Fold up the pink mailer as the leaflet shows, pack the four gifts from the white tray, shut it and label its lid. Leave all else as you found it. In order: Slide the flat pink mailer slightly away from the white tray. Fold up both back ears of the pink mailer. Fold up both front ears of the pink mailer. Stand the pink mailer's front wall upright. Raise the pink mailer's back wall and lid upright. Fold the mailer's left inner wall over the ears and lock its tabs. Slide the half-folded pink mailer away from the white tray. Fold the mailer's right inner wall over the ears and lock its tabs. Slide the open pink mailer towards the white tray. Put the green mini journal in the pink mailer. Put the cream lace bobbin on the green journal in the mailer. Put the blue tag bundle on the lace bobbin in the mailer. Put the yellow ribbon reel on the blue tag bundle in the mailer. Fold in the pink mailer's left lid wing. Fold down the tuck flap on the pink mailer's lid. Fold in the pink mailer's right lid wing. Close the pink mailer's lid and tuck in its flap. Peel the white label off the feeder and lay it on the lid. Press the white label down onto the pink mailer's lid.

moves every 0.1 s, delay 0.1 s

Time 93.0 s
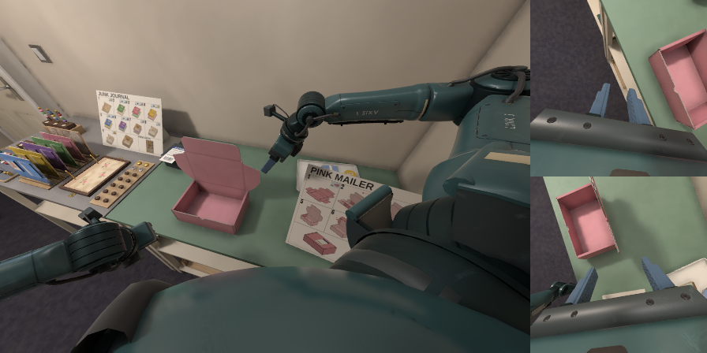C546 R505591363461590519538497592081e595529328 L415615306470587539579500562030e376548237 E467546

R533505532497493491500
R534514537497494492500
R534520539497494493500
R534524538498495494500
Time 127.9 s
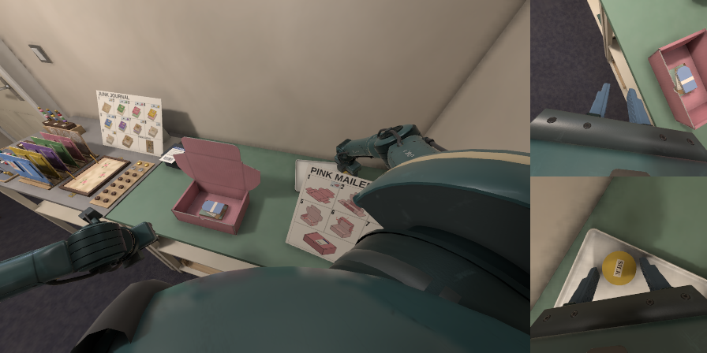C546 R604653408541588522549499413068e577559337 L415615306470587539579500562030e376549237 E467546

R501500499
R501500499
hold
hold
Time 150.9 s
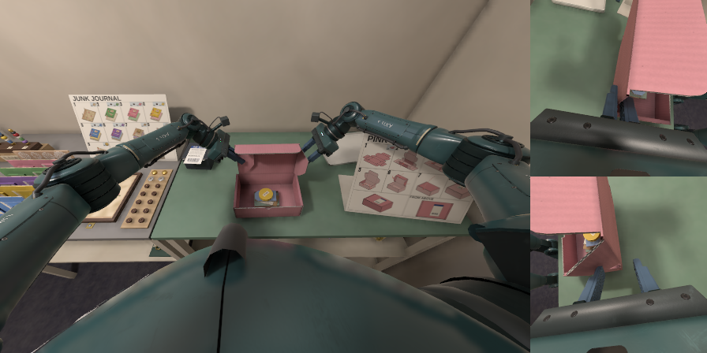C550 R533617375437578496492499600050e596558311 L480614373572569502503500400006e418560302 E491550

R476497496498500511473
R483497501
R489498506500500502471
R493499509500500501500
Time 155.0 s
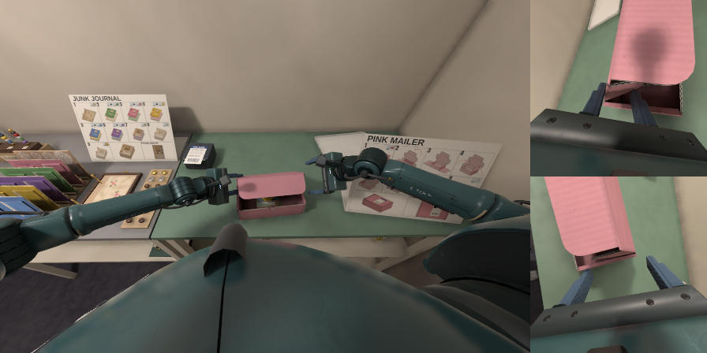C550 R539618353456581540495454588092e617568280 L478623354560556556507567426043e389570278 E491550

R499485499470499498500
R497485499471499498500
R494485498472499499500
R480490497478500507500
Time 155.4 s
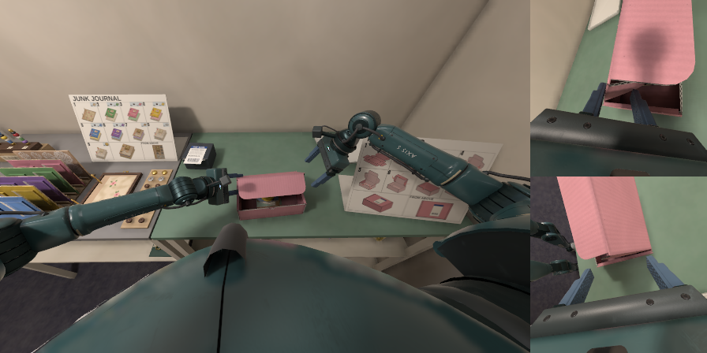C550 R538611352458591500494497600092e608568295 L478623354560556556507567426043e389570278 E491550

R461498497486502516500
R451509495493503520500
R451518493496504521500
R467516494498503515500
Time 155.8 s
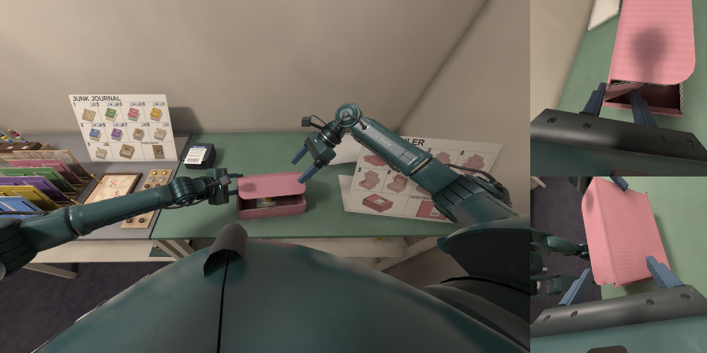C550 R523610351441578480493520598092e598574301 L478623354560556556507567426043e389570278 E491550

R487507498500502506500
hold
hold
R501501500500500500500
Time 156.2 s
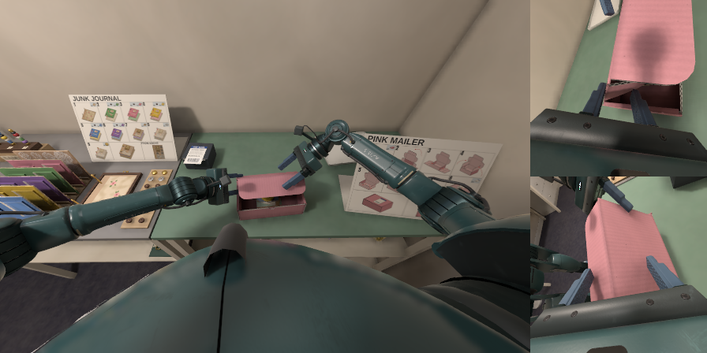C550 R514614350430569481493520598092e595579299 L478623354560556556507567426043e389570278 E491550

hold
R501502499503500500493
R501507495512499501500
R502511494519498502482
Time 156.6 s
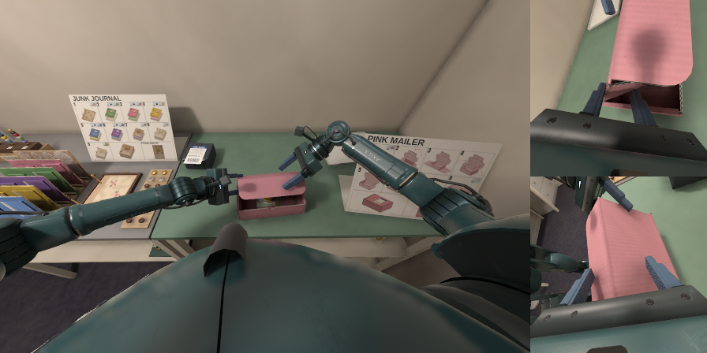C550 R514615349430570486492513599085e597580296 L478623354560557556507567426042e389570278 E491550

R502509497520499502500
R501507501520500502482 L498498497499498503500
R500507501520500502500 L489493485497491510500
R500508499519500502490 L479485479495485515500
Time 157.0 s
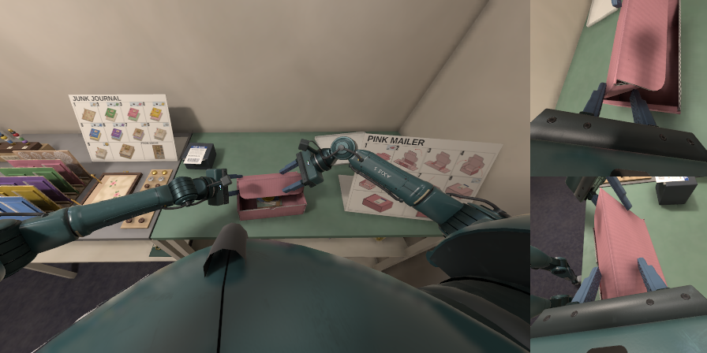C550 R515618348428569504491485598060e602581290 L477623352556560557506566425042e389570278 E491550

R500509497518501502490 L479475486491487512500
R500511496517501501500 L485469498485493506500
R501513496516500501500 L491466509480498500500e501474520
R501514495516500502500 L496464513478501496500e506480520
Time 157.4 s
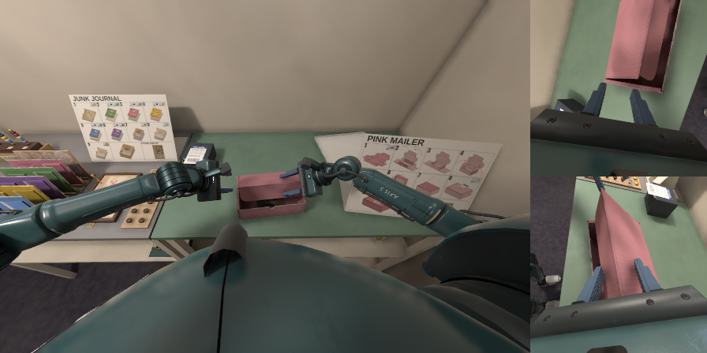C550 R515622346427564523492459591053e607582281 L469611348538576552509553416042e386567277 E491550

R501517494516501502496 L499476508486502496500
R501518493513501501508 L501491503
R501513491495500499500
R501508488477499498515
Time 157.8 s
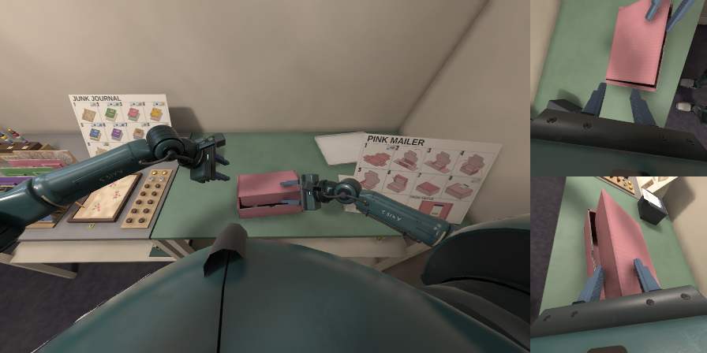C550 R515630343426558533493445583051e608585273 L469603351542582538509538408042e388561283 E491550

R500509488469499497500
R500513489469499496514
R500515491476499497500
R500515495485500499500
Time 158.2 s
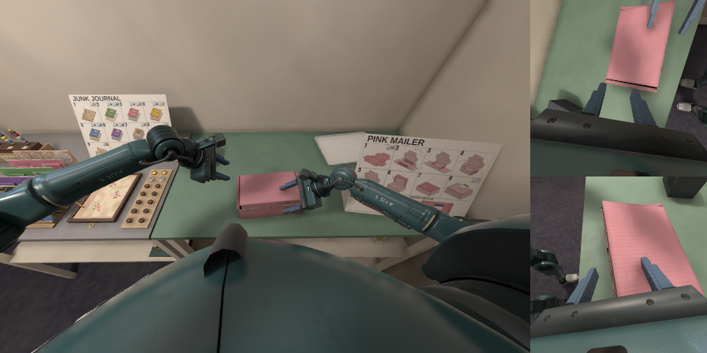C550 R515634339428569507491481598074e606584279 L469603351542582538510538408042e388561282 E491550

R500510498493500499500
hold
R501496500
R501487500e503498500
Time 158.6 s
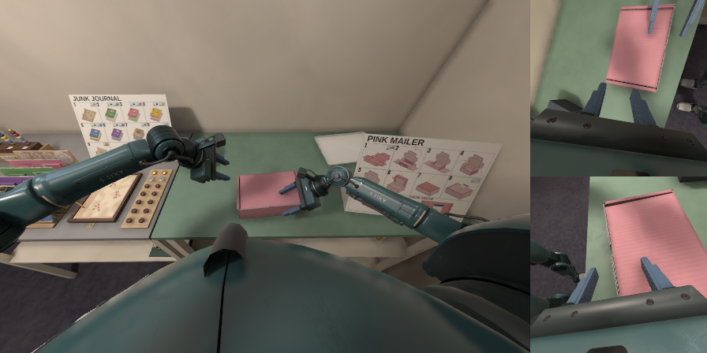C550 R515636338428570500491491599074e603586282 L469603351542582538510538408042e388561282 E491550

R500473500500500500500
R501467499
R500477500
hold
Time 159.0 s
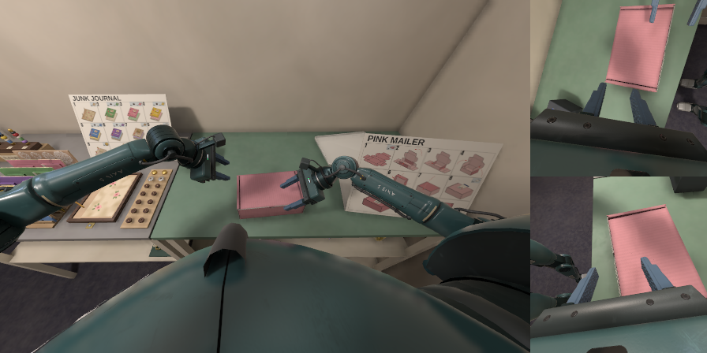C550 R516625338429570500491491599074e605583283 L469603351542582538510538408042e388561282 E491550

R500500500
hold
hold
Le498492502
Le496481505
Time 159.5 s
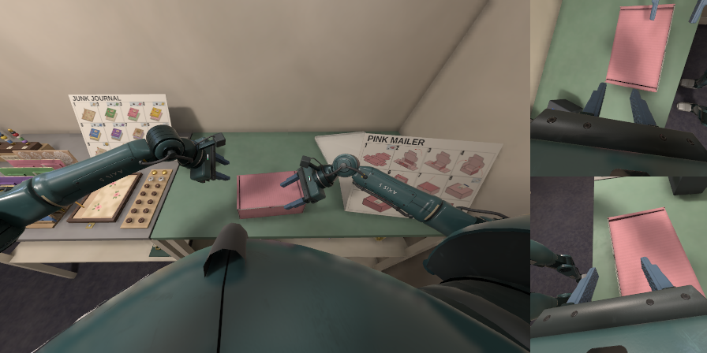C550 R516624337429570500491491599074e606582283 L469603351542582538510538408042e388561282 E491550

Le497479506
Le497480505
R504499506500500499460 L496500507503500500482
R516495522499500497460 L485499529512500502500
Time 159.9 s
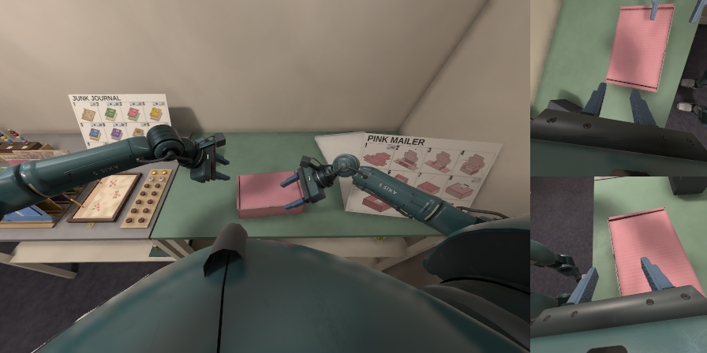C550 R516624338429570500491491599070e606582283 L468603352542582540509540409040e386552285 E491550

R526493537497500494460 L475498548521500503500
R530492543496499490460 L471497554524500503500
R529491543496499489460 L469498551522500503500e500504498
R525490543497500491460 L465500545515500502500
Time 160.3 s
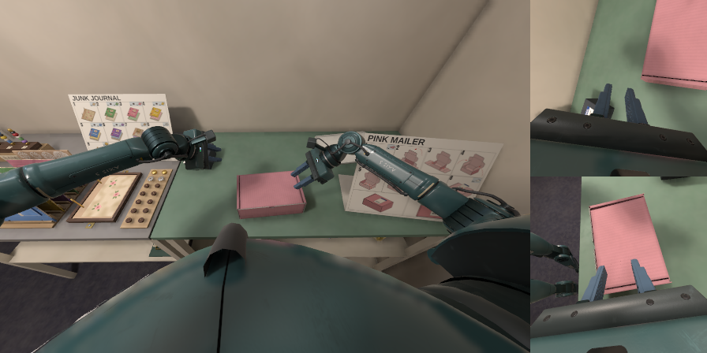C550 R527621354437578496490497599038e603578291 L458602371539568562508564424024e386554283 E491550

R519491537498500494466 L461505537
R510495521 L456510528498500500500
L456514520495500500500
L462519510501500500500
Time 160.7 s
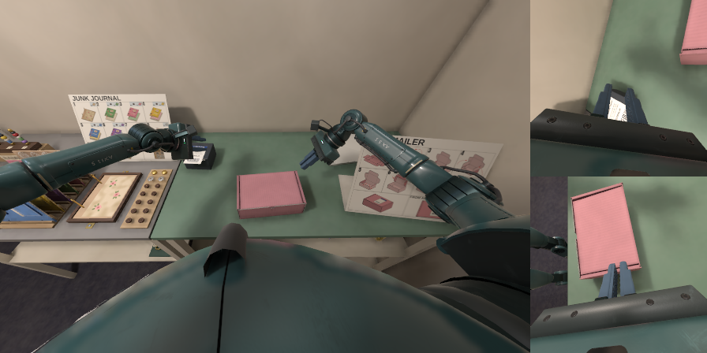C550 R534618366443582494490501599002e597574301 L440605386538565566507569428024e386553285 E491550

L471526502510500501500
L477532497519500503500
L482534493525500504500e495522483
L485534490528500504500e500519489
